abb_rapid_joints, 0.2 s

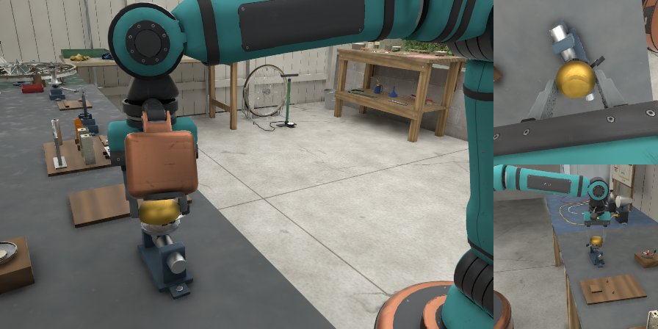R joints -48 15 83 0 82 -90, 568 555 104, 0 0 -100, -68 -74 1, 56. Camera 230 903 356, 46 -81 -37, -87 -50 2
MoveAbsJ [-47.5,15.3,82.6,0.0,82.2,-89.9], vmax, fine, tool0;
g_MoveTo 56.5;

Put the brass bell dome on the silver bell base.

MoveAbsJ [-47.5,15.2,83.3,0.0,81.6,-89.9], vmax, fine, tool0;
g_MoveTo 49.5;
